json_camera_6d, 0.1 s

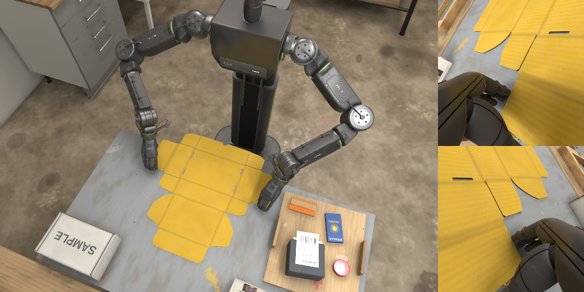R -272 49 1422, -5 42 91, 6 91 -42, 81, tips 13 -10 103, 18 90 104, 3 89 106, -11 90 102, -24 88 86. L 195 203 1320, 14 48 86, 72 -65 24, 81, tips 13 11 103, 18 -90 104, 3 -90 105, -11 -90 102, -24 -88 86. Base. Camera 2109, -1 -53 -85
{"right": {"position": [-0.272, 0.049, 1.422], "rotation": [0.997, -0.035, 0.072, 0.062, 0.908, -0.415], "gripper": 0.081, "thumb": [0.013, -0.010, 0.103], "index": [0.018, 0.090, 0.104], "middle": [0.003, 0.089, 0.106], "ring": [-0.011, 0.090, 0.102], "little": [-0.024, 0.088, 0.086]}, "left": {"position": [0.195, 0.203, 1.320], "rotation": [-0.679, -0.588, 0.441, 0.721, -0.649, 0.245], "gripper": 0.081, "thumb": [0.013, 0.011, 0.103], "index": [0.018, -0.090, 0.104], "middle": [0.003, -0.090, 0.105], "ring": [-0.011, -0.090, 0.102], "little": [-0.024, -0.088, 0.086]}, "base": [0.000, 0.000, 0.000]}

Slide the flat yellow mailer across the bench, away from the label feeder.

{"right": {"position": [-0.268, 0.042, 1.430], "rotation": [0.997, -0.040, 0.069, 0.064, 0.915, -0.397], "gripper": 0.081, "thumb": [0.013, -0.010, 0.103], "index": [0.018, 0.089, 0.104], "middle": [0.004, 0.084, 0.107], "ring": [-0.011, 0.090, 0.102], "little": [-0.024, 0.088, 0.086]}, "left": {"position": [0.200, 0.196, 1.329], "rotation": [-0.677, -0.593, 0.436, 0.720, -0.657, 0.224], "gripper": 0.081, "thumb": [0.013, 0.010, 0.103], "index": [0.018, -0.089, 0.104], "middle": [0.004, -0.083, 0.107], "ring": [-0.011, -0.090, 0.102], "little": [-0.024, -0.088, 0.086]}, "base": [0.000, 0.000, 0.000]}
